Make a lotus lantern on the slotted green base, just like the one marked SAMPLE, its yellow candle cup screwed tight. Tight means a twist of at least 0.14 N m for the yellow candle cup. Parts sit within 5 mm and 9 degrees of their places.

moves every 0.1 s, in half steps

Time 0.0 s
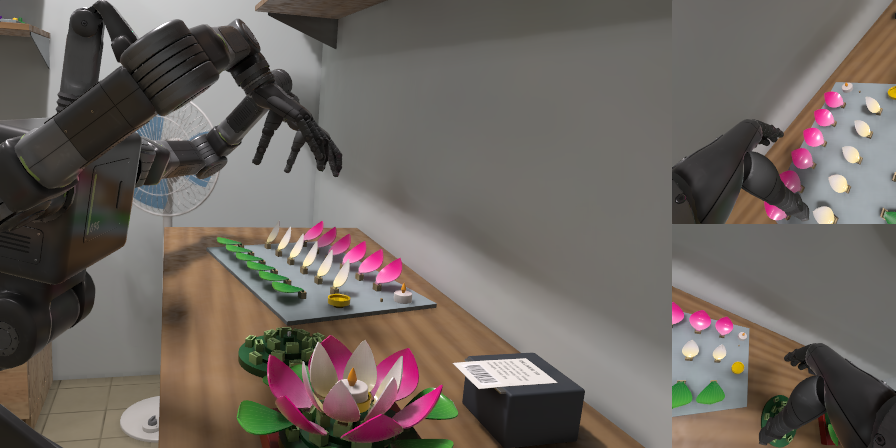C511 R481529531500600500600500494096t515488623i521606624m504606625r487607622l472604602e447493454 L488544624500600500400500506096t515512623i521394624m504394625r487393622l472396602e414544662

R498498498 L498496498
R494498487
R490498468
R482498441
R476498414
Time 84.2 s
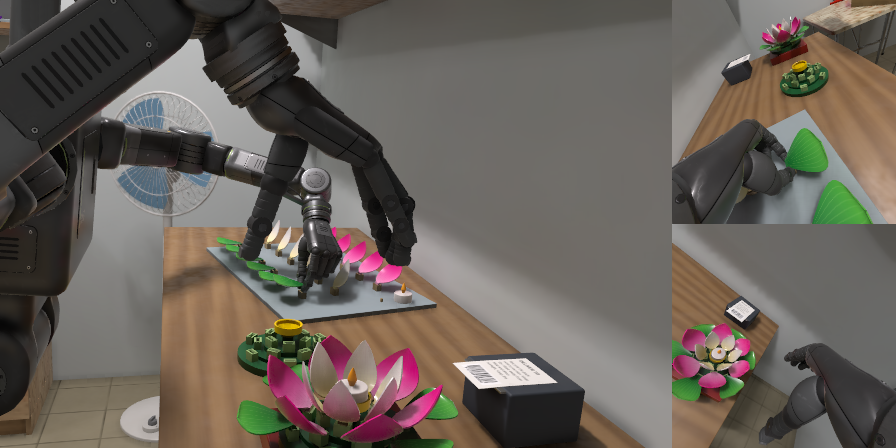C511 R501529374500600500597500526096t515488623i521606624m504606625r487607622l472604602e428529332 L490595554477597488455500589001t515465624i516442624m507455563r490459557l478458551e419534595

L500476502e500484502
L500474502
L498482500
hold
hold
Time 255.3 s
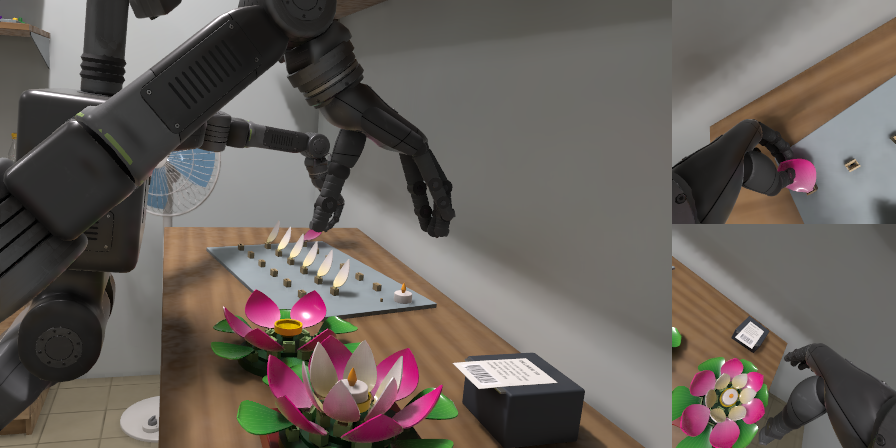C511 R514529403500600500597500526096t515488623i521606624m504606625r487607622l472604602e441529361 L495588670469594484416465457009t515466624i524442625m506441625r490459566l479461560e425524627

Lt500496500i500505500m500505500
Lt500496500i500505500m500505500
Lt500496500i500505500m500505500
Lt500496500i500504500m500504500
Lt500499500i500501500m500501500
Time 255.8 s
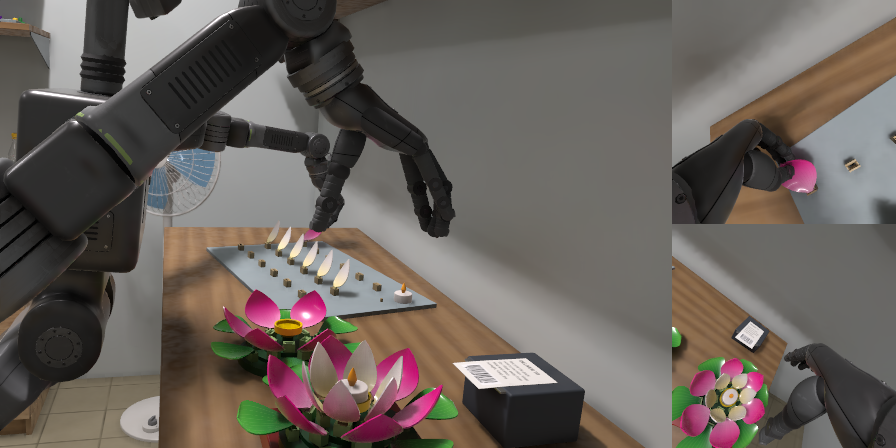C511 R514529403500600500597500526096t515488623i521606624m504606625r487607622l472604602e441529361 L496588670469594484416465457000t515462625i524448626m506447626r490459566l479461560e425524627

Lt501495498i499502498m500502498r500500499l500500499
Lt501491497i499504498m500504497r500500497l501500497
Li499504498
L500496500r500500497l501499497
L500490500i499505499r500500497l501499497
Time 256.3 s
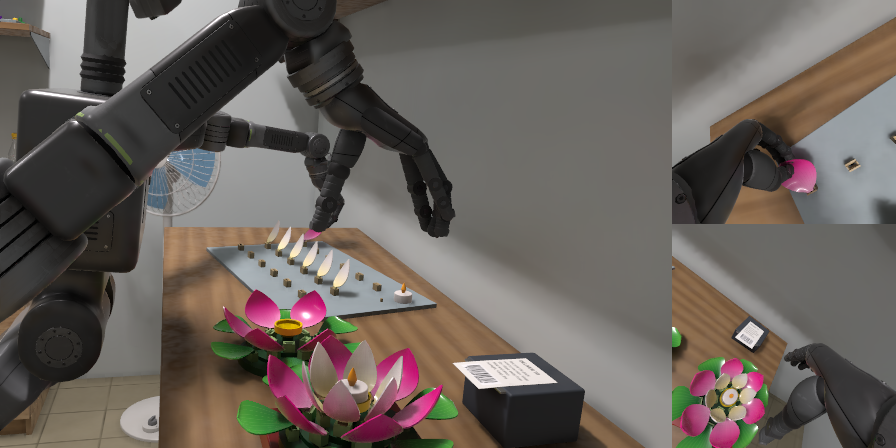C511 R514529403500600500597500526096t515488623i521606624m504606625r487607622l472604602e441529361 L495588670469594484417465457000t515461624i524448625m507448625r490459563l479461556e425524627

L500482500
L498478500r500500497l500500498
L498474500
L500478500r500499497l500500498
L500488498
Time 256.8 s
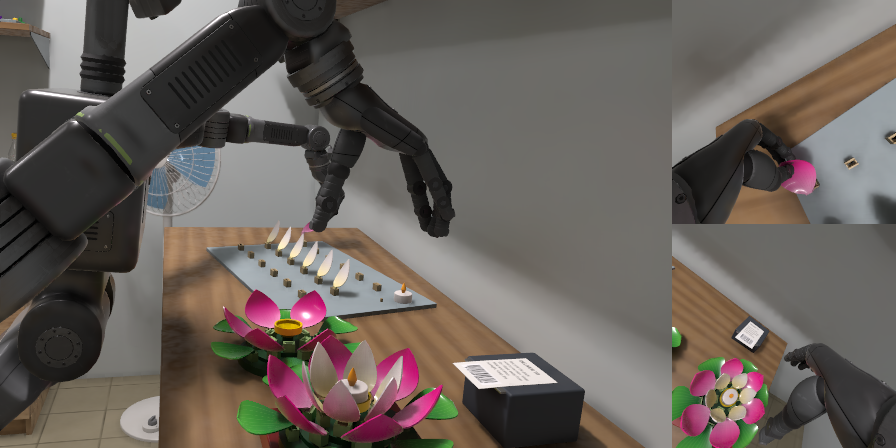C511 R514529403500600500597500526096t515488623i521606624m504606625r487607622l472604602e441529361 L495583670469594484416465457000t515461624i524449626m507448625r490459559l479460553e424522628

L500496498
Lr499499498l500499499
hold
L500496500
L500484498
L501466490r500499499l500499499
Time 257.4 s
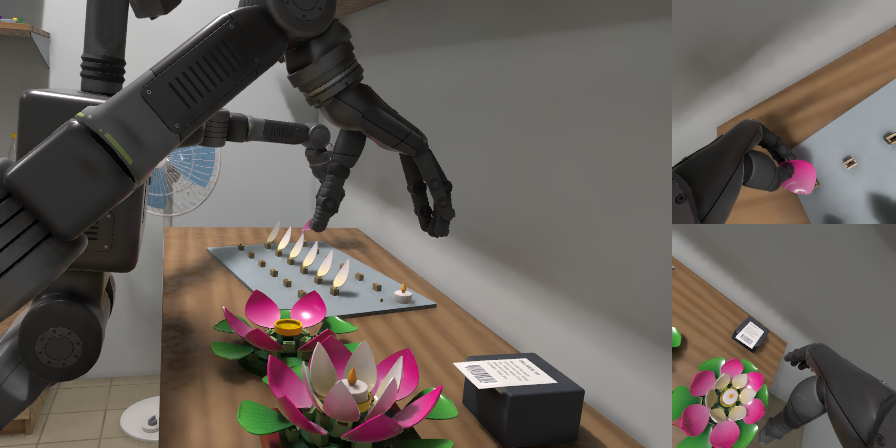C511 R514529403500600500597500526096t515488623i521606624m504606625r487607622l472604602e441529361 L496581669469594484416465457000t515461624i524449626m507448625r490458557l478459552e424521628

L504446460500502498500e471470506
L507436424500504498500
L510446392500504500500
L512466374500504500500
L515482369500506500500
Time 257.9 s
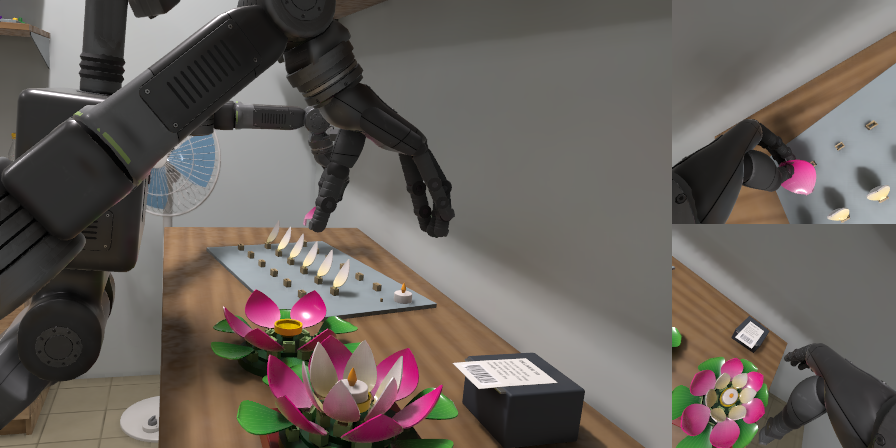C511 R514529403500600500597500526096t515488623i521606624m504606625r487607622l472604602e441529361 L498569645470594486415467460000t515461624i524449626m507448625r490457556l478458551e415516629

L515490367498506500500e494490501
L516494365498506500500e504490501
L514496363498506500500e515490496
L514498363498508500500e527490492
L516494365498508500500e536482489
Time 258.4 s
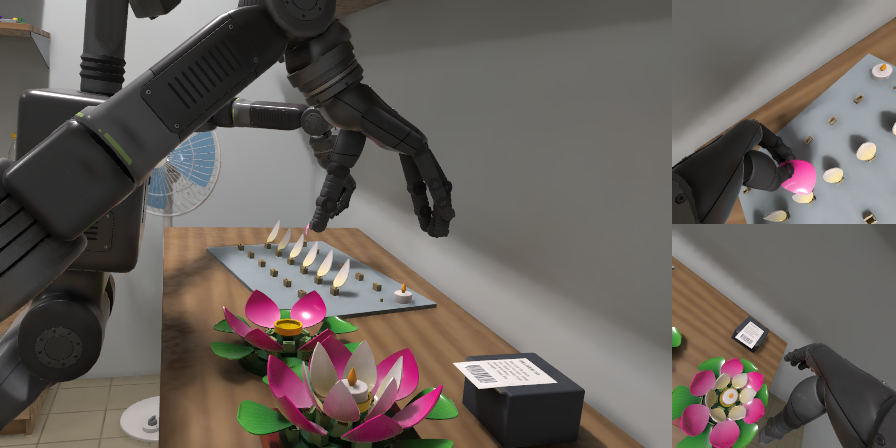C511 R514529403500600500597500526096t515488623i521606624m504606625r487607622l472604602e441529361 L501568610470595488412468465000t515461624i524449626m507448625r490457556l478458551e417513629

L514496365498508500500e544482486
L513496367498506500500e555484482
L516496365498506498500e562478475
L515496367498508498500
L514496365500508500500
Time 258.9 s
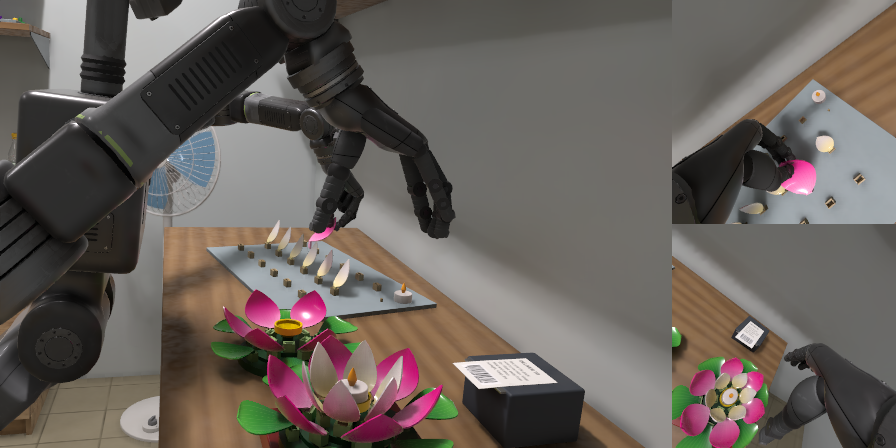C511 R514529403500600500597500526096t515488623i521606624m504606625r487607622l472604602e441529361 L504567575470595489410468471000t515461624i524449626m507448625r490457556l478458551e431508623

L514494365500508500500
L513496367498506498500t502492497i498504498m499503499e583482445
L513498369498506498500e582478435
L513496367498508498500e584478423
L513496369498508500500e581482415
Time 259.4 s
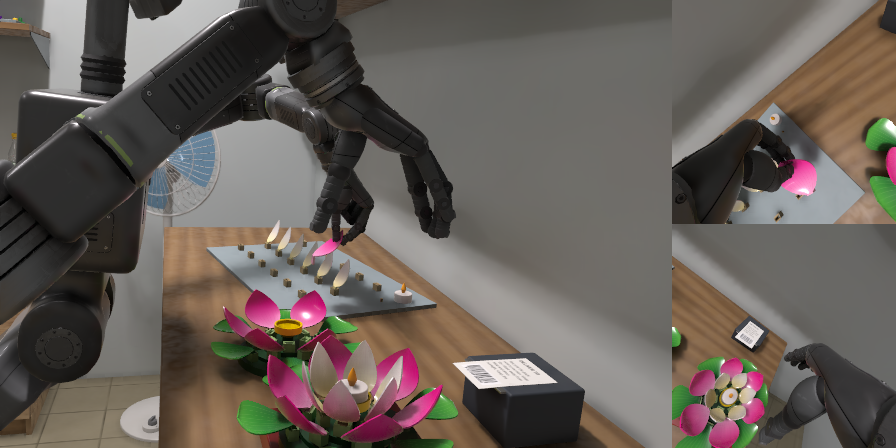C511 R514529403500600500597500526096t515488623i521606624m504606625r487607622l472604602e441529361 L508566540471595492408469477000t515461624i523448625m506448625r490457556l478458551e453503607

L513496369498506500500
L513496369498506498500
L513500369498506498500
L513504367498506498500e559498387
L513518370
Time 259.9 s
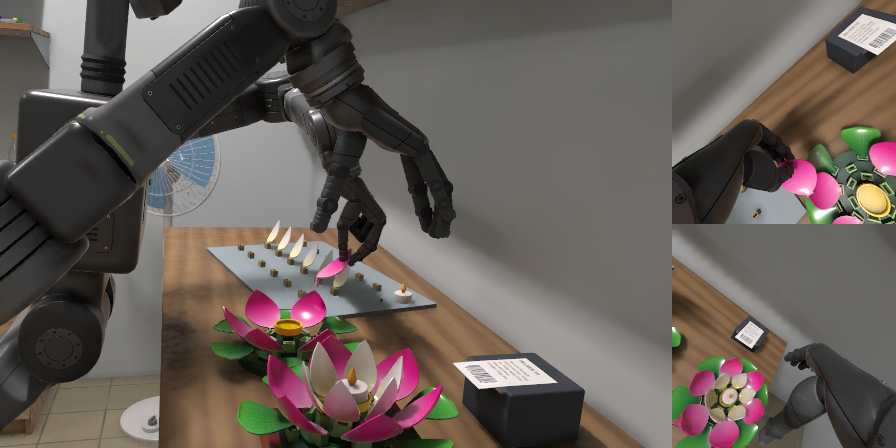C511 R514529403500600500597500526096t515488623i521606624m504606625r487607622l472604602e441529361 L511567505471595493406470482000t515461624i523448625m506448625r490457556l478458551e471501581

L511534380498504498500
L506554416498504498500
L503564454
L502552484e513546482
L500530498e509542493
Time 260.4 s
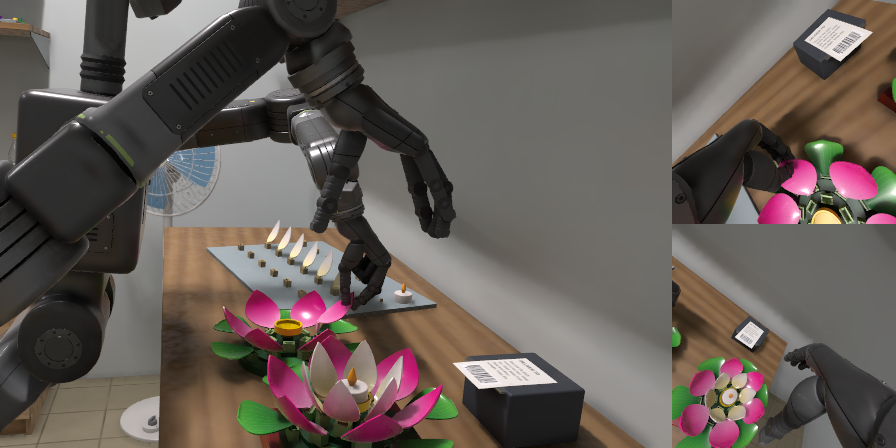C511 R514529403500600500597500526096t515488623i521606624m504606625r487607622l472604602e441529361 L512580488471595493406470484000t515461624i523448625m506448625r490457556l478458551e478510563

L500510502
Lt501493498
L498498502
hold
hold
hold
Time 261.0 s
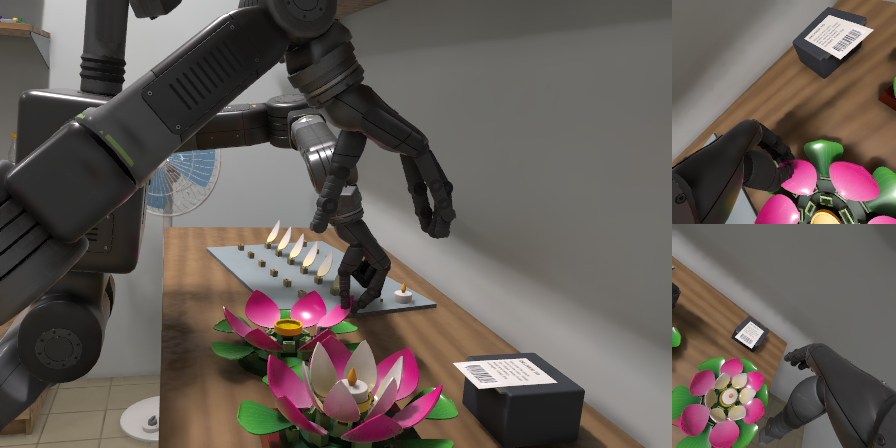C511 R514529403500600500597500525096t515488623i521606624m504606625r487607622l472604602e441529361 L512581489471596493406471484000t515461624i523448625m506448625r490457556l478458551e479513563

hold
L499498504
hold
L497498504
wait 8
L500500502500502498500
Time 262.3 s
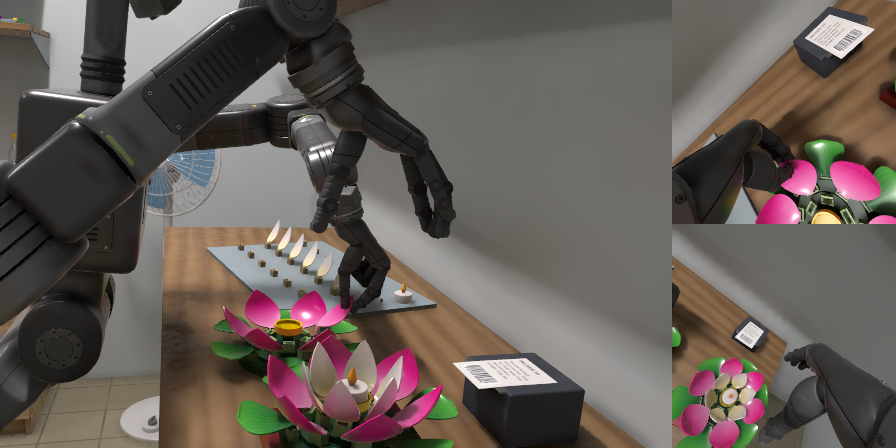C511 R514529403500600500597500526096t515488623i521606624m504606625r487607622l472604602e441529361 L512581489471596493406471484000t515461624i523448625m506448625r490457556l478458551e479513564

L500504500501506496500
L498508500t500492498
L498510500
L498510502
L498510502
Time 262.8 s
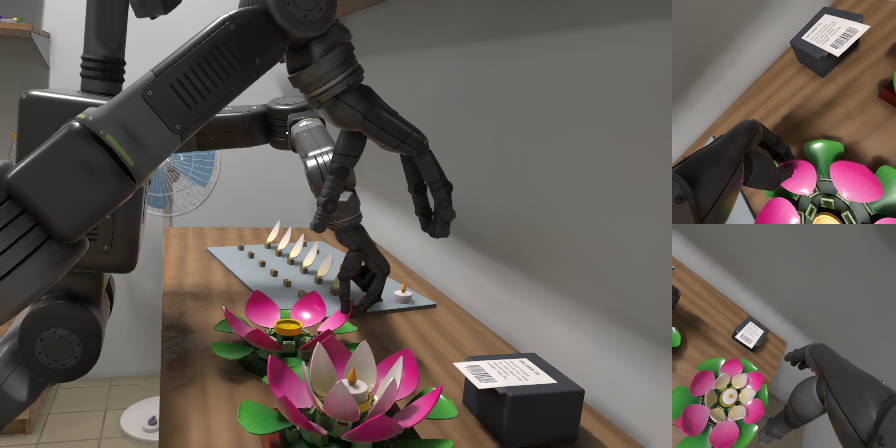C511 R514529403500600500597500526096t515488623i521606624m504606625r487607622l472604602e441529361 L512583489473596494405472486000t514461624i523448625m506448625r490457556l478458551e479514564

L498510502
L498508500
L498506502
L498506502
L498504502
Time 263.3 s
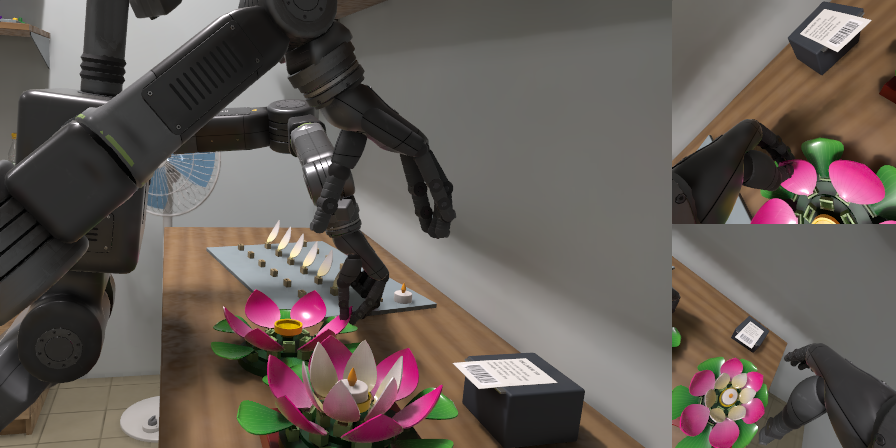C511 R514529403500600500597500526096t515488623i521606624m504606625r487607622l472604602e441529361 L512586489473596494405472487000t514461624i523448625m506448625r490457556l478458551e479515564

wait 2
Lt501494498i500503499m500503499
Lt500498499i500501499m500501499
Lt500501500i500499500m500499500
Lt500501500
Lt500502500i499498500m500498500
Lt500502500i500498500m500497500
Lt500505500i500494500m500494500r500500501l500500501
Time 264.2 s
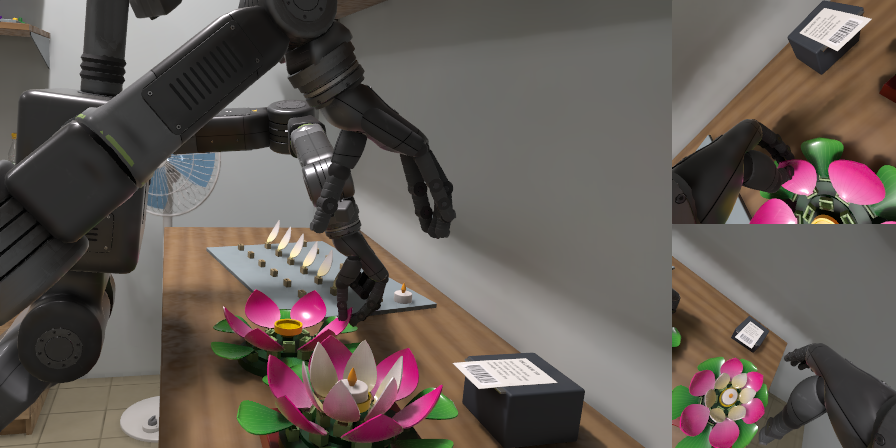C511 R514529403500600500597500526096t515488623i521606624m504606625r487607622l472604602e441529361 L512586489473596494405472487003t514463624i523446625m506445625r490457556l478458551e479516564

Lt500509500i500489500m500489500r500502504l500501504
Lt501507500i500490500m500491500r500501503l501503504
Lr500502506l500501504
Ll500500502
Lr500500504l500500502
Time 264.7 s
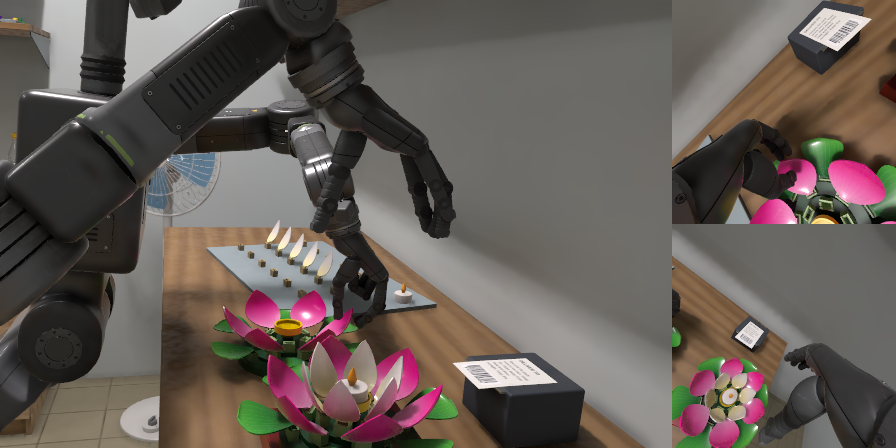C511 R514529403500600500597500526096t515488623i521606624m504606625r487607622l472604602e441529361 L512586489473596494405472487021t515471624i523435625m506435626r490460562l478460556e479516564

Lr500499503l501500502
L500490502r500500502
L502478502r500500502l501500502
L506462503
L509450507500502498500t500502500i500498500m500498500r500500501
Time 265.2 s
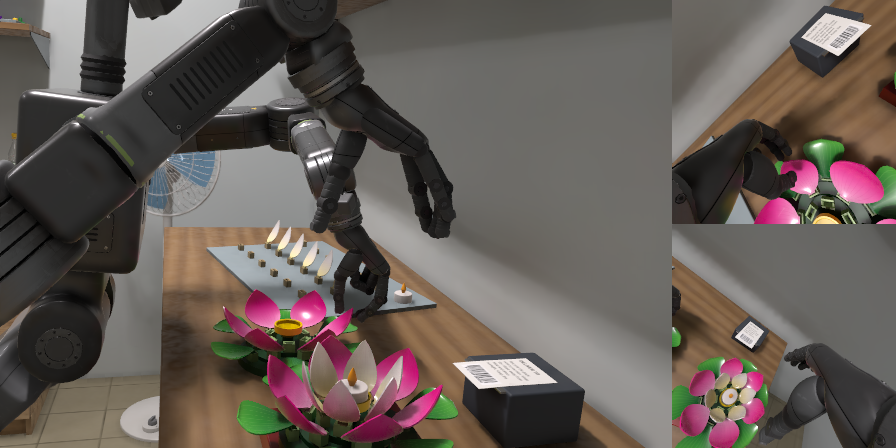C511 R514529403500600500597500526096t515488623i521606624m504606625r487607622l472604602e441529361 L513582489473596494405472486022t515472624i523435625m506434626r490459566l479460558e479514564

L521446535501506496500t500508500i500492500m500492500l500501501
L534448572501510494500t500513500i500487500m500487500e482472554
L544466603501514490500t500513500i500488500m500488500e472480581
L545486620502518486500e467494590
L545500624502522486500e462508592
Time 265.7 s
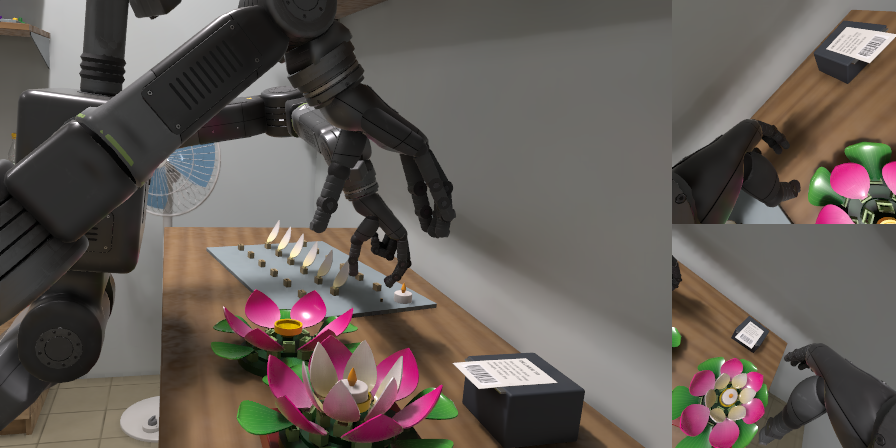C511 R514529403500600500597500526096t515488623i521606624m504606625r487607622l472604602e441529361 L522573508480598497402479496050t515485624i523421625m506421626r490459566l478461559e473509580

L545506624502522486500e457512589
L543508621500522484500
L543512623500522484500
L541514621500522484500
L541520623500520486500
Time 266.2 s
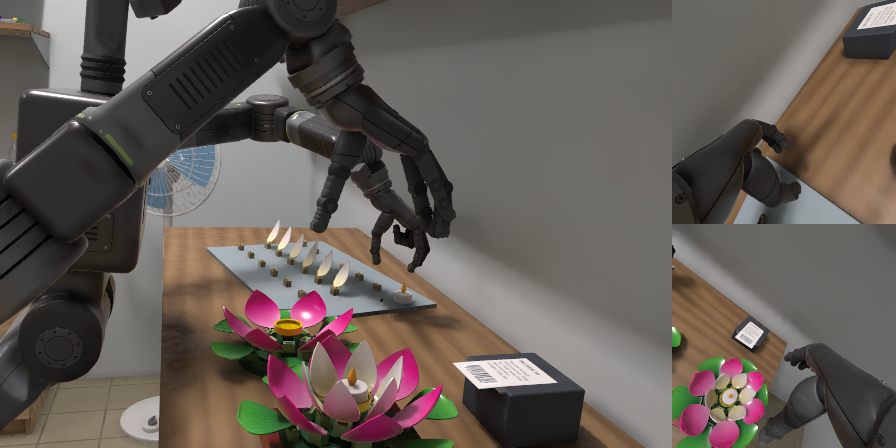C511 R514529403500600500597500526096t515488623i521606624m504606625r487607622l472604602e441529361 L535576540493600501402493516052t515487624i523420625m506420626r490459566l478461559e461515602

L537528610498516488500e461530547
L533538594499514490500e471528532
L520536557499508494500
L508528525501504496500
L499516504
